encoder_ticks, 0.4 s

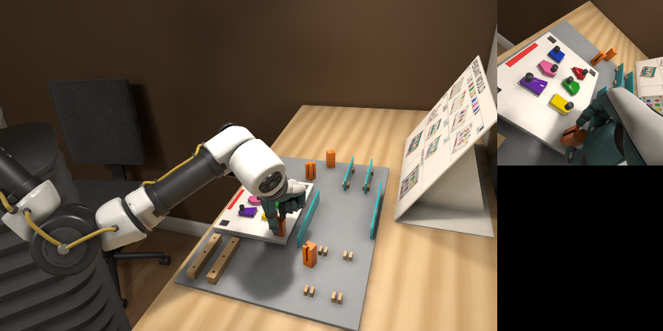R joints 20 22 89 45 -80 -39, 520 -298 59, 1 0 -100, 76 64 1, 17, tips 15 24 124, 15 70 126, 6 43 74, -10 41 64, -22 39 58. Torso joints 440. Base. Camera 222 -856 559, 35 80 -49, 89 -45 -10
2275,2297,3065,2561,1142,1609,17,15,24,124,15,70,126,6,43,74,-10,41,64,-22,39,58,440,0,0,2048

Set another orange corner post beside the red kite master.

2285,2326,3099,2576,1117,1658,17,15,24,124,15,71,126,6,43,74,-10,40,66,-21,39,59,440,0,0,2048
